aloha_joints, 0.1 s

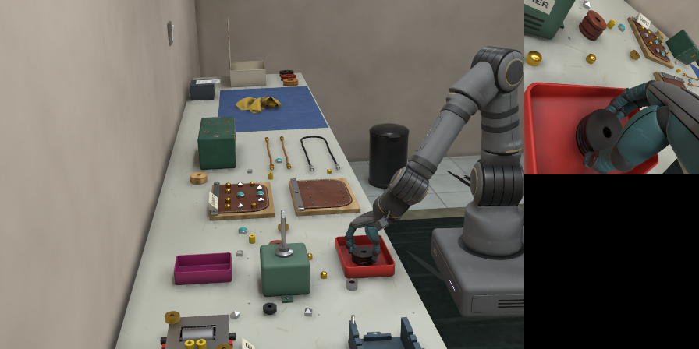R joints -85 -1 -55 139 -54 47 118, 368 64 25, 0 0 -100, 68 -73 0, 48, tips 12 8 104, 20 69 105, 5 69 105. Torso joints 458. Base. Camera 544 1305 691, 3 -93 -35, -100 -2 -4
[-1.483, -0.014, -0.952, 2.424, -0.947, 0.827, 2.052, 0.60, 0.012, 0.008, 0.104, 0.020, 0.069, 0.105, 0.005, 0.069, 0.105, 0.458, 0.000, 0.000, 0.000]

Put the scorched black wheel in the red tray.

[-1.483, -0.044, -0.948, 2.419, -0.954, 0.858, 2.043, 0.62, 0.012, 0.008, 0.104, 0.020, 0.070, 0.105, 0.005, 0.071, 0.105, 0.458, 0.000, 0.000, 0.000]
